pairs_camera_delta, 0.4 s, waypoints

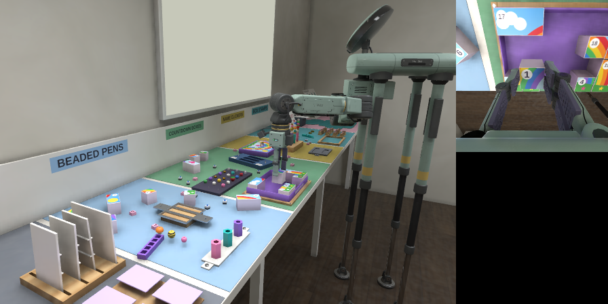R 186 65 1152, -1 97 26, 48 -22 85, 38. Base. Camera 460, 1 -97 -26

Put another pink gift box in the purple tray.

position x=+2 y=+41 z=+9 rotation rx=-0.1 ry=+0.6 rz=+0.5 grip=-3 | base forward=+0 left=+0 turn_left=+0.0
